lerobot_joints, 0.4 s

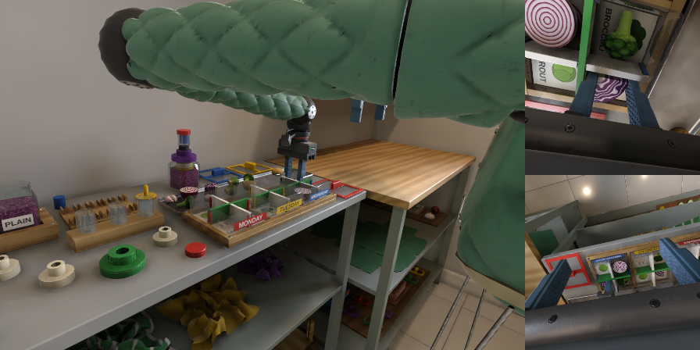R joints 98 38 -79 144 -74 95 -72, 410 -62 1109, 0 0 -100, 0 100 0, 110. L joints 91 17 -103 107 87 -78 1, 644 -124 886, 0 1 -100, 100 1 0, 35. Torso joints 656. Base. Camera 112 603 1164, 65 -71 -29, -72 -69 6
{"right_j1.pos": 97.7, "right_j2.pos": 37.6, "right_j3.pos": -78.7, "right_j4.pos": 144.1, "right_j5.pos": -73.8, "right_j6.pos": 94.6, "right_j7.pos": -72.3, "right_grip.pos": 100, "left_j1.pos": 91.1, "left_j2.pos": 16.7, "left_j3.pos": -102.7, "left_j4.pos": 106.7, "left_j5.pos": 86.9, "left_j6.pos": -78.3, "left_j7.pos": 0.7, "left_grip.pos": 32, "t1.pos": 656.1, "forward.pos": 0.0, "left.pos": 0.0, "turn_left.pos": 0.0}

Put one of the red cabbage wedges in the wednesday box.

{"right_j1.pos": 97.7, "right_j2.pos": 37.6, "right_j3.pos": -78.7, "right_j4.pos": 144.1, "right_j5.pos": -73.8, "right_j6.pos": 94.6, "right_j7.pos": -72.3, "right_grip.pos": 100, "left_j1.pos": 90.9, "left_j2.pos": 16.9, "left_j3.pos": -102.6, "left_j4.pos": 106.9, "left_j5.pos": 86.7, "left_j6.pos": -78.0, "left_j7.pos": 0.8, "left_grip.pos": 36, "t1.pos": 656.1, "forward.pos": 0.1, "left.pos": -0.1, "turn_left.pos": 0.0}
